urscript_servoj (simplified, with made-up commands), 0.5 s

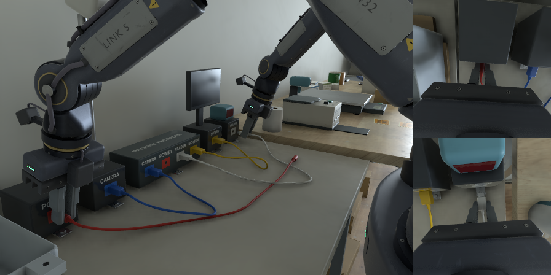R joints -8 44 -34 90 19 27 -31, 581 -331 35, 34 -1 -94, -1 -100 1, 17. L joints -7 50 -31 76 10 43 -21, 610 321 42, 21 0 -98, -1 -100 0, 11. Torso joints 536. Base. Camera 163 616 322, 49 -82 -29, -85 -52 2
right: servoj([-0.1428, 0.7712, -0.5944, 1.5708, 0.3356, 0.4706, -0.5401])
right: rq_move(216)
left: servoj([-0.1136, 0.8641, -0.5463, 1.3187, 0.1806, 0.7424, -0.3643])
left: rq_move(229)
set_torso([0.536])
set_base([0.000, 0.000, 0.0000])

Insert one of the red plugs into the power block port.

right: servoj([-0.1276, 0.8128, -0.5836, 1.4762, 0.3369, 0.5235, -0.5257])
right: rq_move(255)
left: servoj([-0.1150, 0.8599, -0.5457, 1.3253, 0.1794, 0.7463, -0.3670])
left: rq_move(255)
set_base([0.000, 0.000, -0.0003])
